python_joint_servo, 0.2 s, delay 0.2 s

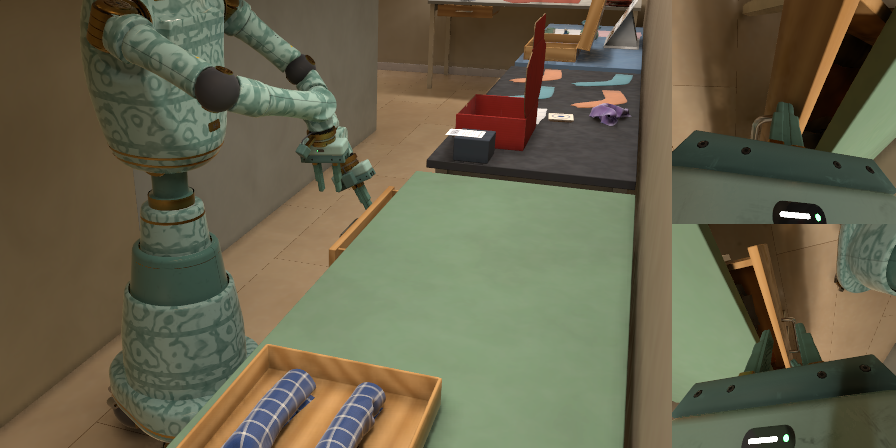R joints 74 19 -97 84 -131 77 137, 475 -34 894, 9 16 -98, -100 -1 -9, 33. L joints 46 36 -85 79 36 -53 -7, 500 217 753, 49 -2 -87, 87 -2 49, 0. Torso joints 407. Base. Camera 1078 -1699 1512, -31 87 -38, 94 33 0
right.servo_j([1.298, 0.325, -1.694, 1.465, -2.283, 1.336, 2.392])
right.gripper.move(0.033)
left.servo_j([0.804, 0.621, -1.484, 1.386, 0.631, -0.929, -0.114])
left.gripper.move(0.000)
torso.move(0.407)
base.move(0.000, 0.000, 0.000)

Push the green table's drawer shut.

right.servo_j([1.297, 0.323, -1.694, 1.461, -2.281, 1.336, 2.390])
left.servo_j([0.837, 0.569, -1.478, 1.267, 0.637, -0.872, -0.168])
